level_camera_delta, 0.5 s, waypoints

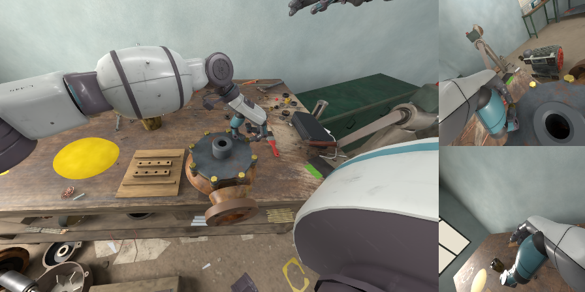R 280 50 662, -88 38 -30, -31 2 95, 84, tips 21 6 153, 30 110 155, 6 110 155. L 103 379 372, 3 100 -1, -99 3 15, 2, tips 24 -40 133, 27 -71 136, 9 -54 89. Base. Head -38 48. Camera 557, 0 74 67, 100 0 0

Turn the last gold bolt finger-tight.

R500500500500500500499t500500500i500500500m500501500 L501500499499567501498t502481491i504519488m500500493 B500500500
